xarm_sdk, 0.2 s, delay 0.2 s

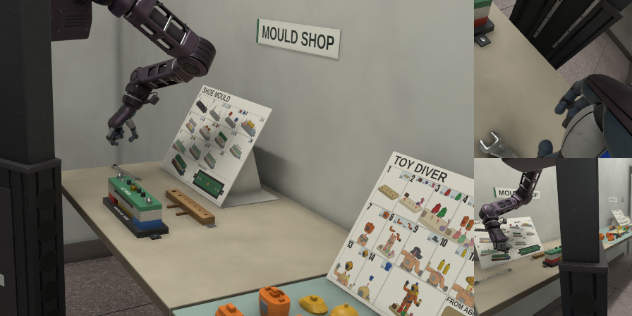R 267 -50 109, 14 -6 -99, -90 40 -16, 21, tips 13 16 91, 13 63 92, 5 36 62, -8 34 55, -18 32 50. Base. Camera -1142 -1303 594, 82 50 -27, 53 -85 4
arm.set_servo_cartesian([267.5, -49.5, 108.6, -171.0, 0.1, -113.6])
arm.set_gripper_position(222)
arm.move_thumb(13.3, 16.0, 90.8)
arm.move_index(13.5, 63.0, 91.5)
arm.move_middle(5.0, 36.4, 62.1)
arm.move_ring(-8.3, 33.9, 55.2)
arm.move_little(-17.8, 32.2, 49.7)
base.move(0.0, 0.0, 0.0)

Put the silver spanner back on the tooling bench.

finish()
